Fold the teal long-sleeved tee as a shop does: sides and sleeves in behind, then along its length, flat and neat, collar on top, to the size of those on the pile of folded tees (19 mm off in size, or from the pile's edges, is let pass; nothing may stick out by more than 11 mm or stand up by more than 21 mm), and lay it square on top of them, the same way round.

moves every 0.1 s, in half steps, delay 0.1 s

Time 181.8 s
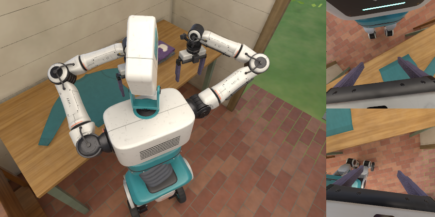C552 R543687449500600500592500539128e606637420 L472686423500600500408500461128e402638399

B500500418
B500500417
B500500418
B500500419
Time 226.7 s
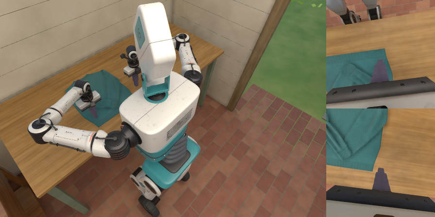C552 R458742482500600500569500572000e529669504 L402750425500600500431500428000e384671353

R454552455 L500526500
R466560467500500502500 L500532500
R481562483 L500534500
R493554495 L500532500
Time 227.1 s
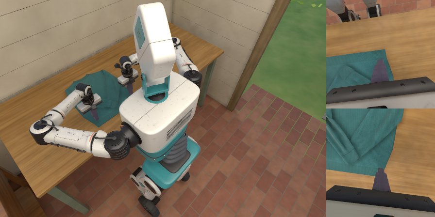C552 R450755475500600500569499572000e519675502 L402757425500600500431500428000e384675353

R498542498 L500528500e501506504
R500528500e498508498 L500520500
R502516500 L500512500
L500508500
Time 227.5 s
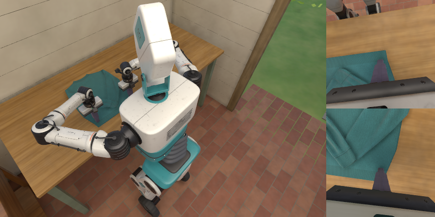C552 R450761475500600500569500572000e519678501 L402761425500600500431500428000e384675354

hold
hold
R504504497 L504504497
R507504495 L505504493
R511504490 L511504490
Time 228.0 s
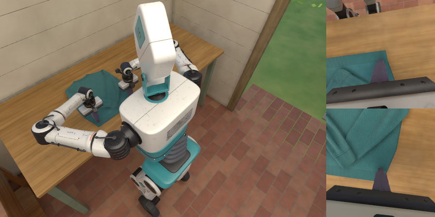C552 R450761475499600501569500572000e519678501 L402761425500600500431500428000e384675354

R516504487 L514504486
R520504485 L517504481
R521504480 L521504478
R523504478 L523504478
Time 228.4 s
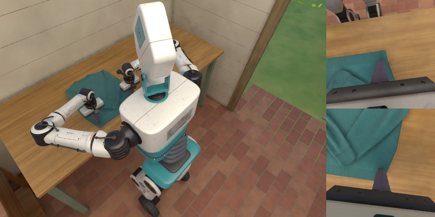C552 R453761472499600501569500572000e521678502 L405761422500600501431500428000e384675352

R525504478 L522504476
R527504477 L522504476
R523504480 L521504478
R514504488 L514504486
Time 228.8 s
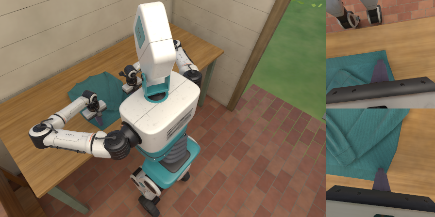C552 R458761467499600501569500572000e523678502 L410761418500600501431500428000e383675349

hold
L501504496
R504504499
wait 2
R507504495 L505504493
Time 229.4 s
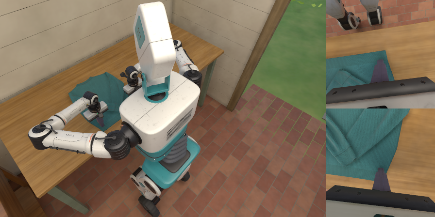C552 R459761467499600500569500572000e523678503 L411761417500600501431500428000e383675349

R513504490 L510504488
R518504485 L516504483
R521504482 L519504479
R525504480 L524504476
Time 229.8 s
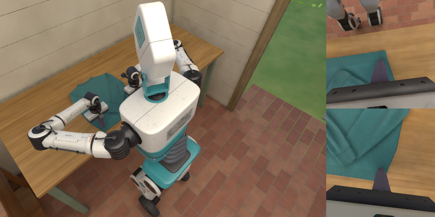C552 R461761464499600501569500572000e524678503 L413761414500600501431500428000e383675347

R526504475 L526504474
R528504475 L526504474
R528504475 L526504474
R528504475 L526504474
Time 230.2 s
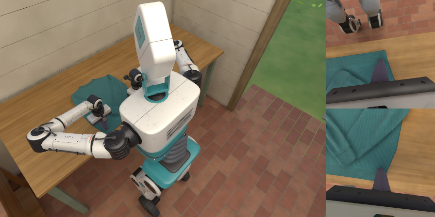C552 R466761459499600501569500572000e526679503 L418761410500600501431500428000e383676345

R528506475 L526504474
R529506477 L526504474
R529504477 L524504474
R525504478 L522504476
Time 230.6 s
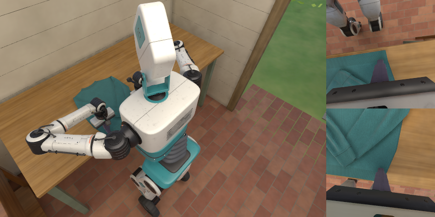C552 R471761455499600501569500572000e527679503 L423761405500600501431500428000e383676344

R521506480 L521504478
R519506483 L517504481
R516504487 L514504486
R511506492 L507504491
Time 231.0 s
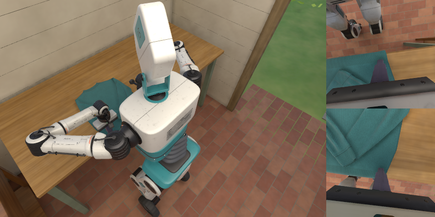C552 R475761451499600501569500572000e527680503 L427761401500600501431501428000e383677342

hold
L501504496
hold
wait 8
R504494499 L501494496
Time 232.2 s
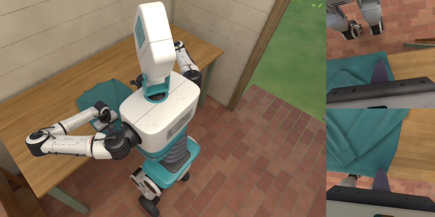C552 R476761450499600501569500572000e527680503 L428761400500600501431500428000e383677342

R504482499 L501482496
R501464504e505476503 L500466500
R496450511500500502510e504462501 L500456502500500500510
R482452527503500504507e513470504 L503462506498500500507
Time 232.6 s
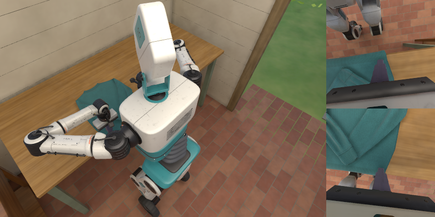C552 R476754451499600500569500572000e528675504 L428755400500600501431500428000e382673341

R469460548503500506509e519478503 L508470509498500500509
R456468568503500508500e523480504 L511478516
R446474582503502508513e521486503 L516484522500500500506
R439478587506502509500e512488502 L519486527
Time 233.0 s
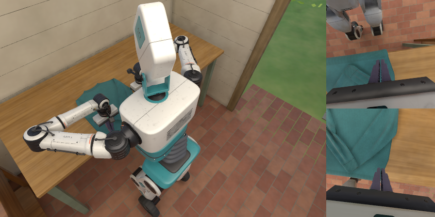C552 R467746465494600503569502572013e533671504 L430749403500600500431500428010e383671346

R439484585506500509506 L521490529500500500506
R438486579506500511500 L525494530498500500500
R437488575506500513507 L528496536498500502505
R435492575506500513500 L533496541497500505500
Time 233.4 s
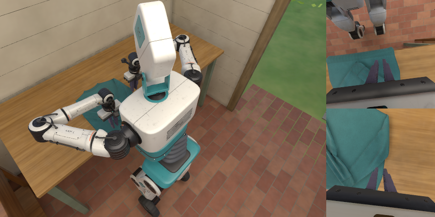C552 R453743483486599506569505572026e533670504 L436747410499600499431498428021e385670358

R433492574506502513507 L540496546496500503506
R432492570506502515500 L543496552496500503500
R436494565506500515503 L545498554496500503503
R439498559506500513500 L550500557498500502500
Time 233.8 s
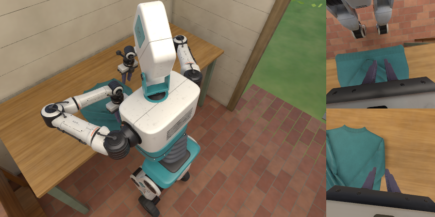C552 R438741499476597510569509572036e528671504 L445747421496600495431494428030e392670375

R440500554506502511500 L554502558500500502500
R439504550504502510500e460500492 L559502563
R439506546503500508500e458502489 L562504569e560500569
R444510541503500508500 L564506573
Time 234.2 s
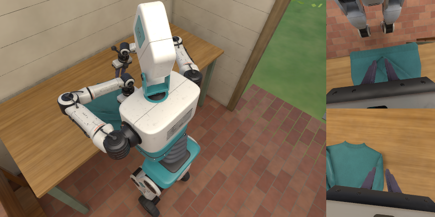C552 R425742510471595513569512572036e520672502 L458747435495600494431493428030e404670392

R451514534503502508500 L564510571
R465520524503502506500 L559514563
R480526511501500506500 L550520557
R490536504 L538534547
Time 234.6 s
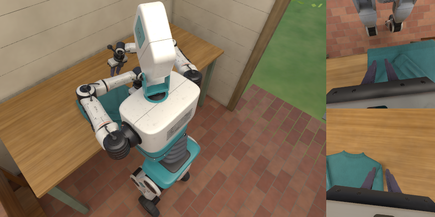C552 R417746516467593514569514571036e514675500 L471750450495600494431492428030e419673404

R498544500 L528546534
R500538500 L518542521
R500524500 L510528511e513528504
R500510498 L505512503
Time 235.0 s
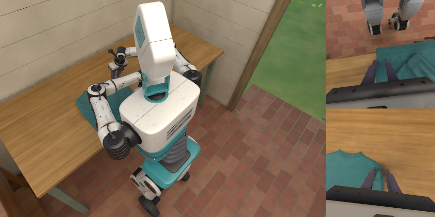C552 R417754516466593514568514571036e514679500 L476758455495600495431493428030e426679407

hold
hold
hold
R500512500507500495500 L498504498
R500524500511500490500 L498506498
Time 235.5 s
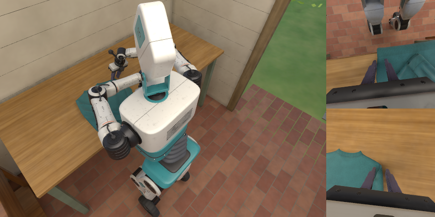C552 R417755516466593515569513571036e513679499 L476759455495600495431493428030e425680407

R498526498507500493500 L498508498
R500522500 L498510498
R500518500 L500512500
R500514500 L500512500
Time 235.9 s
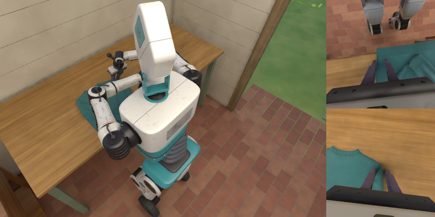C552 R417760516470594519569507572036e510681498 L475761455495600495431493428030e425681407

R500508500 L500508500
hold
hold
R498506498500500498494 L498508498498500500495
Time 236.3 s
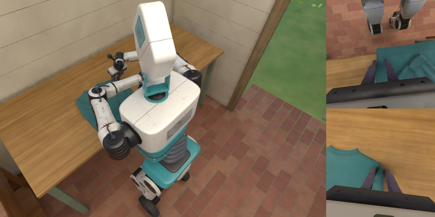C552 R417761516470593519569507572036e510681498 L475761455495600496431494428030e425681407

R497506496500500500488 L497508496498500500490
R495506495 L495508495
R493506493498500500482 L495508495498500500490
L495506493498500500494
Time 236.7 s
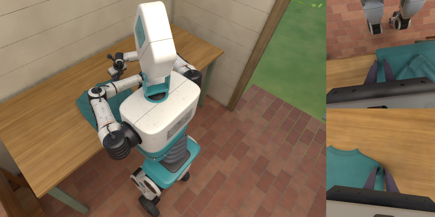C552 R416761515470593520569507572018e509681497 L475761454495600496431494428020e425681406

R497506494498500500493 L493506493498500500490
R497504494 L493506495
R497506494500500498497 L493506495498500500490
R495506495 L493506493
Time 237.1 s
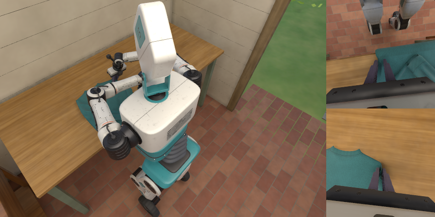C552 R415761514470593519569507572007e509681497 L474761454495600496431493428012e424681406

R495506497500500500495 L495506495498500500495
R497506496 L495506495498500500495
R497506496 L495506495500500500495
hold
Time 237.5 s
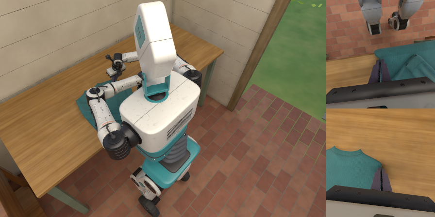C552 R414761514470593520569507572003e508681497 L474761453495600496431493428004e423681405

hold
hold
R500506498
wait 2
R498496498 L497498496
R497486496 L497488494
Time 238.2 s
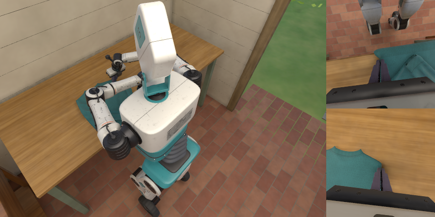C552 R414760513470594519569507572003e507681497 L473761452495600495431493428004e422680405

R493474495502500500500 L497478492500500498500
R491464493504500499500 L496470490502500498500
R486464490508500497500 L494468489505500495500
R484466488509500494500 L492470487507500493500
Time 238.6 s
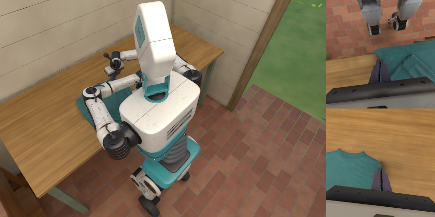C552 R412753512471593522569504572003e505677496 L472755450497600498431496428004e418677403

R482470487511500492500 L489474484509500491500
R479472483513500492500 L487476482509500491500
R478480479513500492500 L485484480509500491500
R476486479513500492500 L485490480510500488500
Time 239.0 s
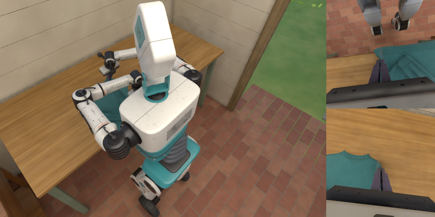C552 R408747508477592531569493572003e497673491 L469750447504600505431506428004e409676396

R478492477515500490500 L485494480512500486500
R478492479515500490500 L483496481512500488500
R481494483513500492500 L485498482509500491500
R486498486509500494500 L490498487505500493500
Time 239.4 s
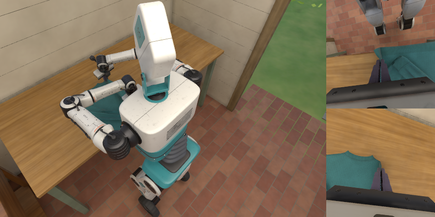C552 R403746503484590540568481571003e488672484 L466749442513598514432519429004e399677386

R493500493 L495500495
hold
hold
hold
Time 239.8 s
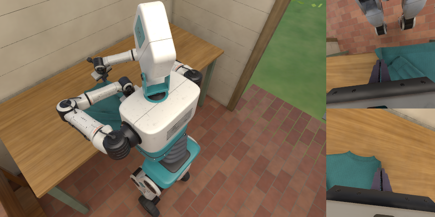C552 R402746503485590541568479570003e486672482 L465749442514598515432520429004e398678384

hold
hold
R493504493504498497500 L495502495504500497500
R488508486505498495500 L490506487505500495500
R483512481509500494500 L487510484507500493500
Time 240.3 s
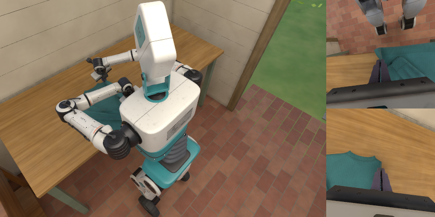C552 R401747501486589543567477570003e484673480 L464750440516597516433523430004e396679381

R481514483511500494500 L485514484509500492500
R483518482509500494500 L488516486507500493500
R485522484508500497500 L488520488505500493500
R486528486 L490524489
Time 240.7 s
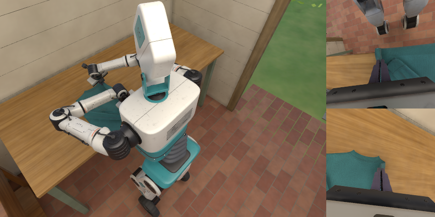C552 R397751497490587549566469568003e477676471 L461753437521595522434530431004e391683372

R488530488 L492526489
R492528491 L493524493
R495522495500498500500 L495520497
R497514496 L497512496
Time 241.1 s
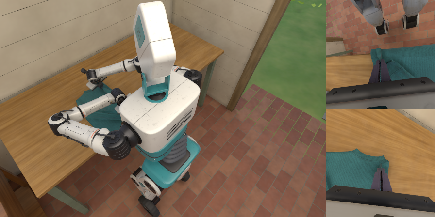C552 R395756495490587549566469568003e475680467 L459758436521595522434531431004e391685370

hold
hold
hold
R500500502493502505510 L500498500493500507509
R500500500486500512515 L500498500486500514514
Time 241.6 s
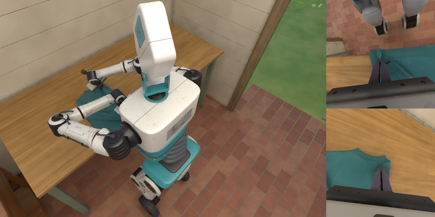C552 R395757495489587548566470569003e476680468 L459759436521595521434530431004e391685371

R498500498481500517500 L500500500482500517500
R495500495481500519504 L495500495481500517516
R490500489481500519500 L490500489481500517500
R488502488481500517500 L488500488481500519500
